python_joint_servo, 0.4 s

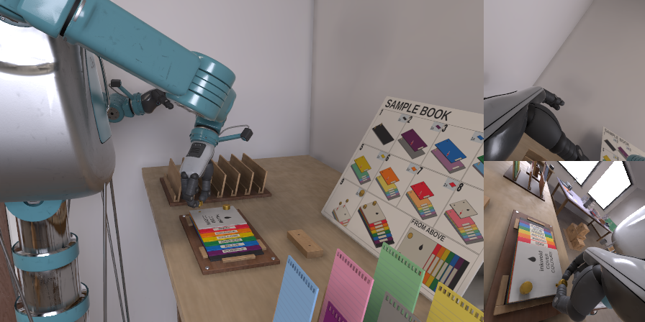R joints 63 -3 -96 71 81 -109 -149, 315 -26 41, 0 0 -100, -65 -76 0, 4, tips 18 33 106, 18 59 109, 7 44 66. L joints -43 43 12 121 18 26 93, 347 293 241, 54 -84 -6, -80 -49 -34, 96, tips 15 12 123, 21 -106 124, 4 -106 125. Torso joints 418. Base. Camera 151 -943 384, 27 93 -25, 96 -28 -1
right.servo_j([1.093, -0.058, -1.682, 1.231, 1.406, -1.901, -2.607])
right.gripper.move(0.004)
right.move_thumb(0.018, 0.033, 0.106)
right.move_index(0.018, 0.059, 0.109)
right.move_middle(0.007, 0.044, 0.066)
left.servo_j([-0.756, 0.746, 0.212, 2.112, 0.312, 0.451, 1.617])
left.gripper.move(0.096)
left.move_thumb(0.015, 0.012, 0.123)
left.move_index(0.021, -0.106, 0.124)
left.move_middle(0.004, -0.106, 0.125)
torso.move(0.418)
base.move(0.000, 0.000, 0.000)

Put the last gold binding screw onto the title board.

right.servo_j([1.085, -0.054, -1.688, 1.221, 1.397, -1.890, -2.619])
right.gripper.move(0.001)
right.move_thumb(0.017, 0.034, 0.105)
right.move_index(0.019, 0.055, 0.107)
right.move_middle(0.007, 0.044, 0.065)
